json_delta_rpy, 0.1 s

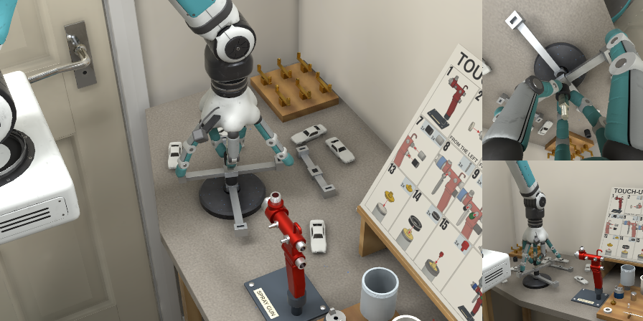R 454 12 102, -3 3 -100, 28 96 2, 17, tips 0 -15 146, 89 -29 145, 10 14 147, -10 14 146, -99 -32 141. Base. Camera 68 -989 1030, 28 70 -66, 91 -41 -4

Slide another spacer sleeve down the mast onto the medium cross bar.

{"arm": {"position": {"x": 0.1, "y": 0.0, "z": -3.9}, "grip": 0.02}}
